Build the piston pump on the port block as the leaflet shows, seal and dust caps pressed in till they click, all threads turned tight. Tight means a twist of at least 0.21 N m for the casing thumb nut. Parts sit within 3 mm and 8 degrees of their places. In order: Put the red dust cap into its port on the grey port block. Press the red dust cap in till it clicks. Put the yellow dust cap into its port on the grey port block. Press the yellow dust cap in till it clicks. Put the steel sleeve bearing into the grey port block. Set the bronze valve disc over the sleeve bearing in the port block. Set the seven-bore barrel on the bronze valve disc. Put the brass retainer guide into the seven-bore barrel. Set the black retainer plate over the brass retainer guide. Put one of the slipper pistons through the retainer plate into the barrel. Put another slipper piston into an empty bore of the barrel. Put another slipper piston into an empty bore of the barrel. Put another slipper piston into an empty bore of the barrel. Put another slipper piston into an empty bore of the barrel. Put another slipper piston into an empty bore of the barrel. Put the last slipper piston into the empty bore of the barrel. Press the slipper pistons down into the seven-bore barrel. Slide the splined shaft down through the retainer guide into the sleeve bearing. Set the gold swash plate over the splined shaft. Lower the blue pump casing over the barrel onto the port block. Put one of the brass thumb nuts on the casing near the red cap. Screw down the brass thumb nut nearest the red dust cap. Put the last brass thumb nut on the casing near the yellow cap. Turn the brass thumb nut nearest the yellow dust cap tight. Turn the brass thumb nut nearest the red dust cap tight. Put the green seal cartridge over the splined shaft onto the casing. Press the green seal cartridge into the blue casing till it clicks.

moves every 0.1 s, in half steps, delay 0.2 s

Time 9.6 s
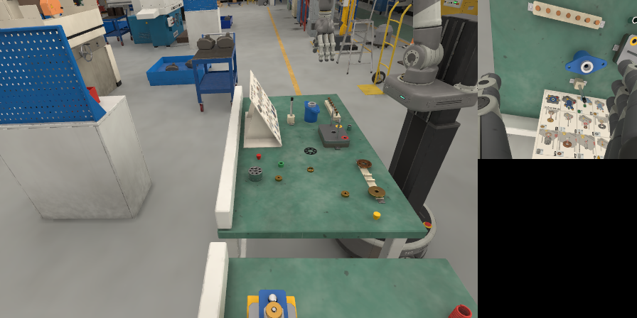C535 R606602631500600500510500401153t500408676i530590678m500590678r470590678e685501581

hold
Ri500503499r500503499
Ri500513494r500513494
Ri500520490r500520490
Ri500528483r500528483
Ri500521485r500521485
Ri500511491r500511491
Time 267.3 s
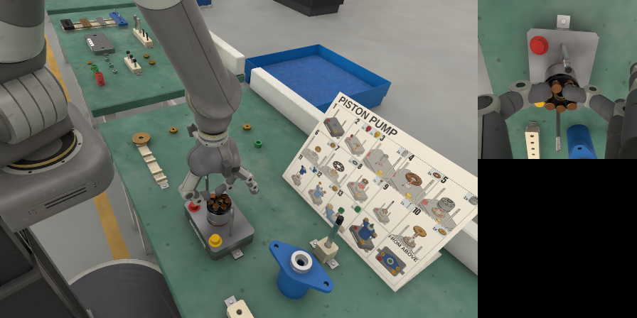C542 R495639371501600500585500552014t500480658i530604672m500517659r470601673e452484346

R510486506t500501500i500507495m500499500r500510494
R507512504500502500500i500513491r500516490
R505524503i500514489r500518488
R502522501i500511491r500513490
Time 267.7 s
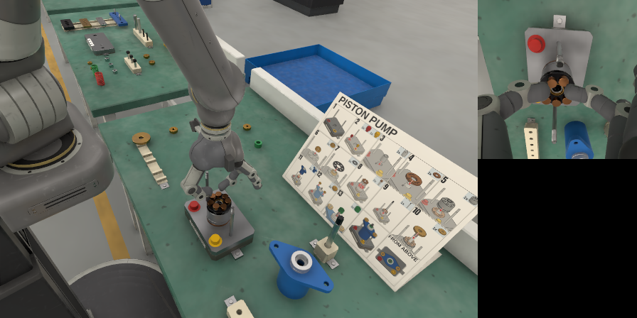C542 R496637372501600500585500552016t500479658i530609669m500518660r470605671e450483346

R500514500r500508494
hold
hold
R500504500t500500502m500501502
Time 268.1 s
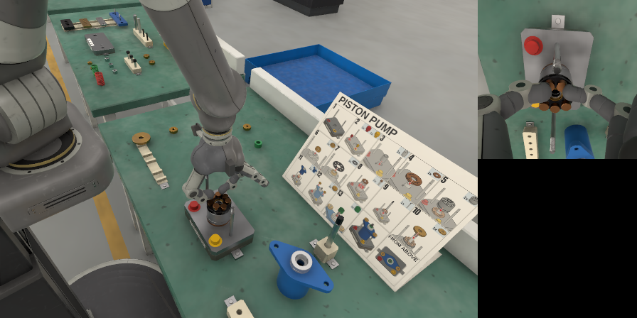C542 R497639372500600499586500552013t500480656i530618662m500517659r470622659e454485346

R501500498i500505496
R504488493t500500502m500501502
R510476485t500500502i500505496
R516480472r500501499
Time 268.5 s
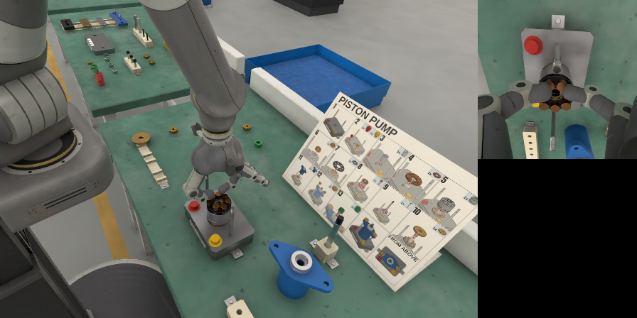C542 R497639372500600500586500552014t500480658i530620661m500517660r470623659e453485346

R521494468t500500499i500502498
R515510476t500500499m500500499r500502498
R506520490i500501499
R501520498r500503497
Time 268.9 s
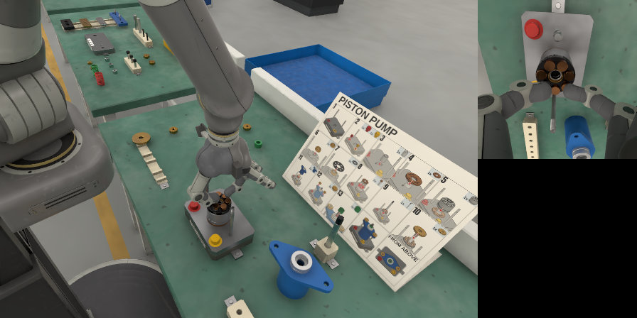C542 R500636366501600500586500552014t500480658i530624658m500518661r470622659e450484344

R500516500
R500514500
Rm500501502
Rt500498502
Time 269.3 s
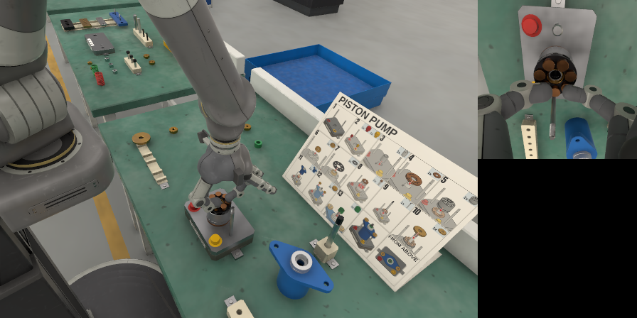C542 R501639365500600500586500552012t500482656i530624657m500517659r470622659e454486343

Rt500498503
Rt500492503m500507503
R499504497t500490503m500510503r500504496
R499498497t500488503m500511503
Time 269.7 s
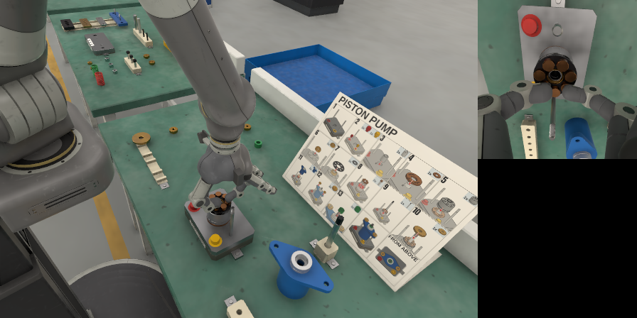C542 R501639365501600500586500552012t500481656i530624657m500516659r470622659e454486343

R501478498t500490503m500510503
R507454500500502500500t500493502m500507502
R525432495500508500500t500501500m500500499e453480503
R545424489500514500500t500504499m500496499e461484501
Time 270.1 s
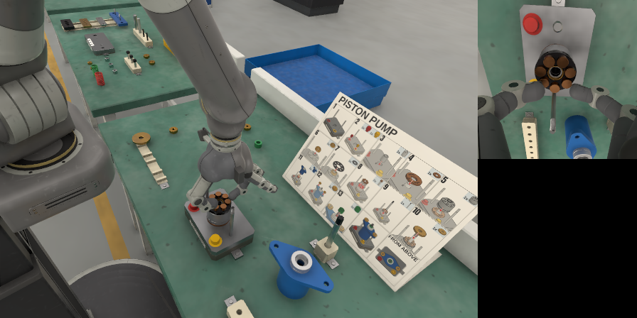C542 R501636365500600500586500552033t500471659i530624657m500527662r470622659e452485343

R567434484502526501500
R584450480502536501500m500497499
R593466477500544500500
R596478476500550500500
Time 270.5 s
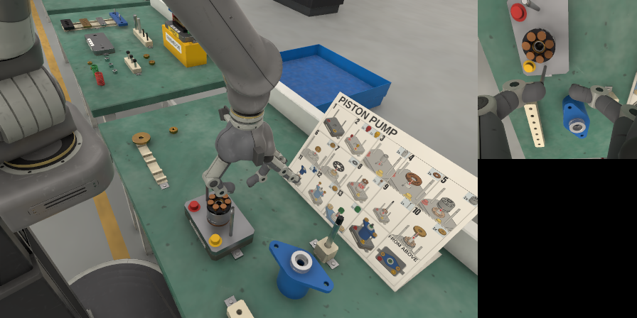C542 R512621363501600500593499538028t500473658i530624657m500525661r470622659e444482344

R598488477500554500500
R599496476500556500500
R599502476498552499500
R599506476499548497500e565544487
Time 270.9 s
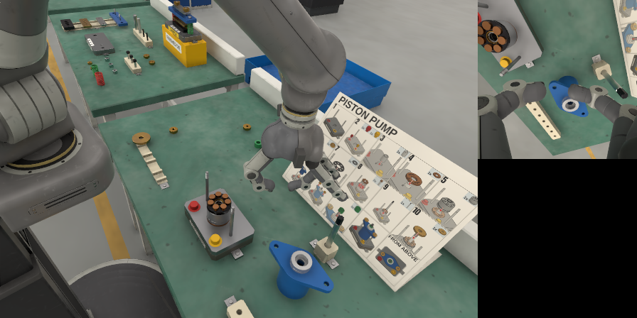C542 R534617357500600500600500500027t500473658i530624657m500524660r470622659e455487341

R597514479499540497500
R592520476499532497500
R573524483499518497500
R550524489
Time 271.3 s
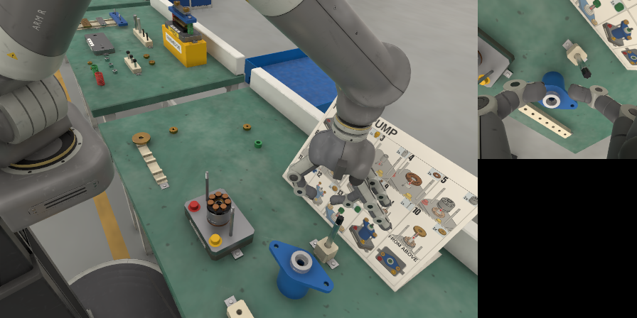C542 R555619352499600500594501466027t500474658i530624657m500524660r470622659e470497338

R523514494
R506504499
hold
hold
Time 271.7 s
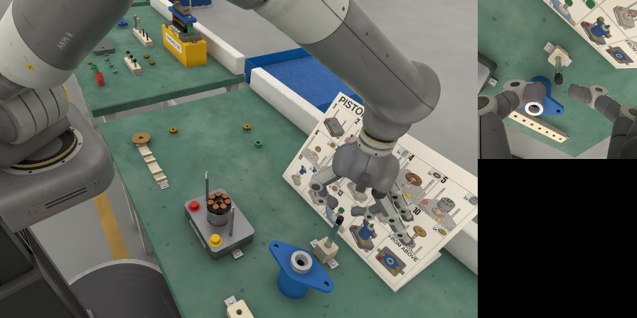C542 R565623350500600500592500461027t500474658i530624657m500524660r470622659e479505338

R502520497
R505542496
R504554498
R501556498
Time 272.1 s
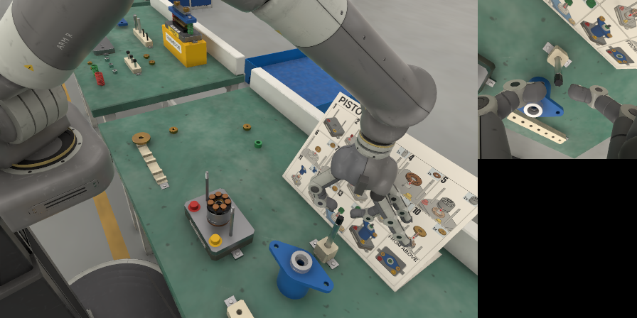C542 R565626350500600500592500461027t500474658i530624657m500524660r470622659e480506338

R500548500e518524488
R500534500e512520489
R500518500e505510496
Re502502501
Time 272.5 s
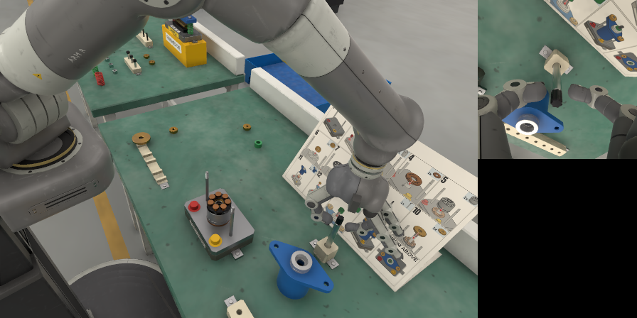C542 R565637350500600500592500461027t500474658i530624657m500524660r470622659e484511336

hold
hold
Rt500503500m500496500r500503498
Rm500495500
Rt500504499m500495500
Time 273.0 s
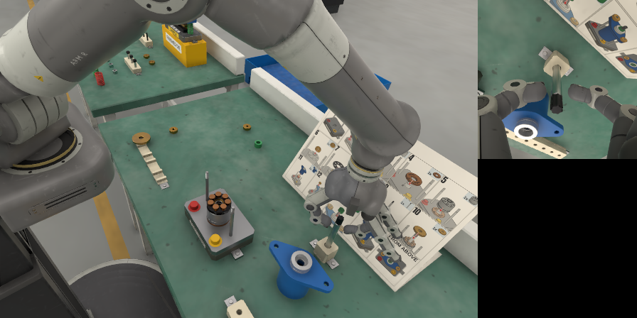C542 R565638350500600500592499461027t500474658i530624657m500524660r470622659e485512336

Rt500504499m500495500
Rt500504500m500495500
Rm500495500
Rt500504500m500495500
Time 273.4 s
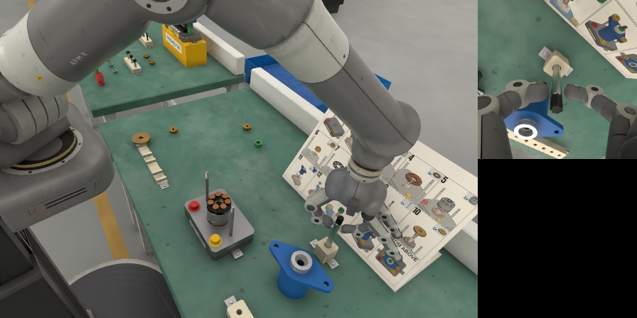C542 R565638350501600500592499461018t500477658i530624657m500518660r470624657e485512336

Rt500504500m500495500
Rt500501499m500498499
Rt500503497i500496504m500493495r500495504
Rt500507495i500493506m500488492r500493506
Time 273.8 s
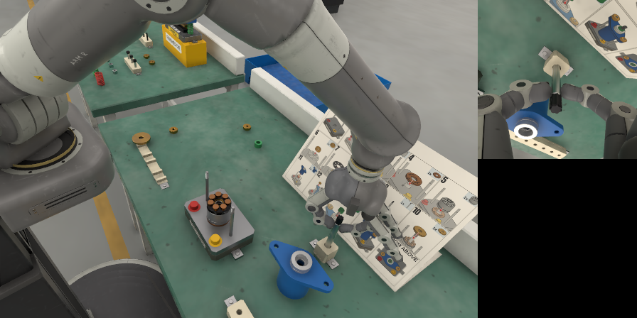C542 R565638349501600500592499461010t500480659i530624657m500514661r470625657e485512336

Rt500508495i500493506m500487492r500492506
R500496500t500509496i500492506m500486493r500492506
R500478500i500492506r500492506
R500460500i500492506r500492505
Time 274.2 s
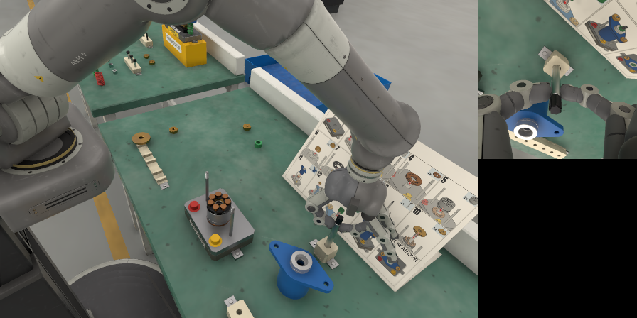C542 R565639349500600500592499461008t500481657i530618663m500513659r470617663e485512336

R500448500i500492505r500492505
R494446501i500493505r500492505
R480454506502494501500i500495503r500492505
R456466512502486501500i500496502r500492505
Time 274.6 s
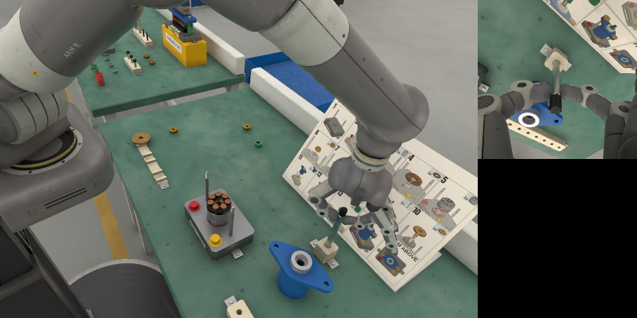C542 R565630349501600500592499461008t500481658i530608670m500513660r470608669e482509337

R429468521500476500500i500499500r500491504
R409464527500464500500i500498501r500493503
R401462529501454498500i500496502
R399462528501450498500e416444505
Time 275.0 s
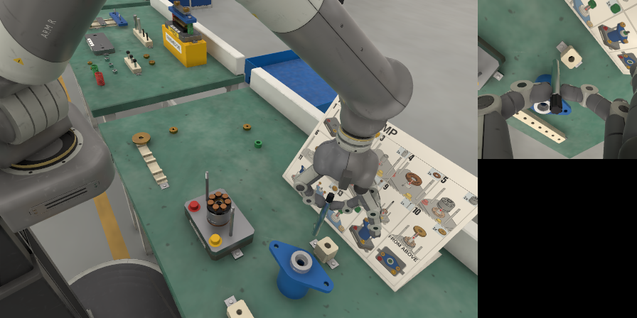C542 R554622353501600500597499475008t500481658i530604672m500513660r470597675e473500338

R398464529500446500500e414448509
R397468531500444500500i500497501
R397470531500446500500
R397472531500450500500i500497501
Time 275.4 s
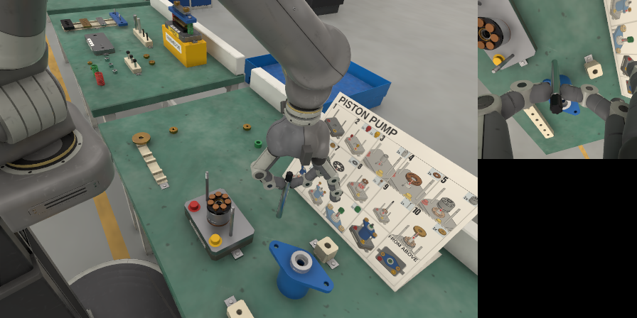C542 R531614359503600501599497514008t500481658i530600674m500513660r470595676e455487339

R398480529500458500500i500497501
R403488528500468500500
R423506524501480503500
R447522516
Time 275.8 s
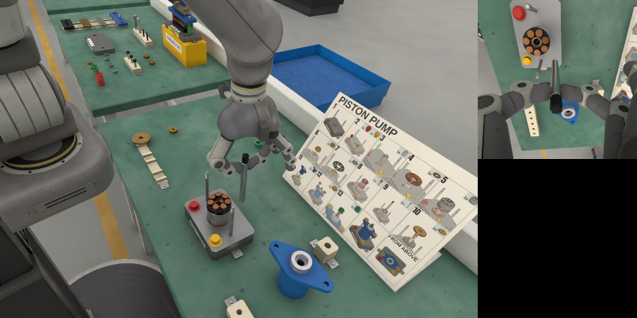C542 R509609365505600501588495547008t500481658i530596676m500513660r470595676e433477351

R474520507502500501500
R492506502
hold
R500498500
